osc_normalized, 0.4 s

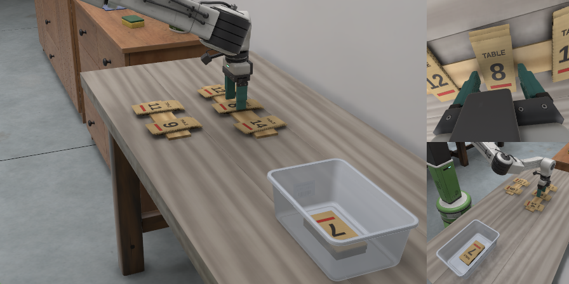R 829 199 833, 0 0 -100, -7 -100 0, 76. Base. Camera 113 -1283 1498, 36 82 -44, 92 -40 0

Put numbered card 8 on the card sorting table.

[0.000, 0.002, -0.037, 0.000, 0.002, -0.008, -0.55, 0.000, 0.000, 0.000]
